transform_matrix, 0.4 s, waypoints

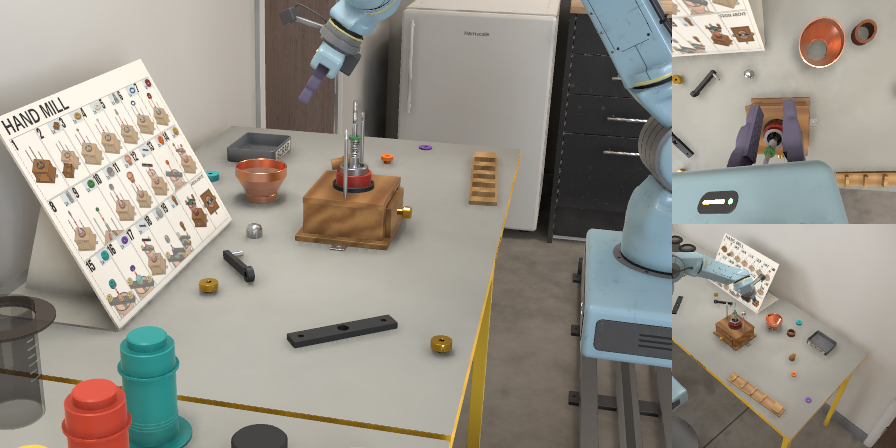R 647 -36 976, 50 8 -86, 16 -99 1, 24. Base. Camera 230 1432 1312, 23 -91 -35, -97 -25 2
matrix: 0.850 0.164 0.501 0.647 0.144 -0.986 0.079 -0.036 0.508 0.005 -0.862 0.976; gripper: 0.024
base: 0.000 0.000 0.000

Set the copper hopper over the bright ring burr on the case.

matrix: 0.847 0.261 0.462 0.736 0.232 -0.965 0.120 -0.068 0.478 0.006 -0.879 0.862
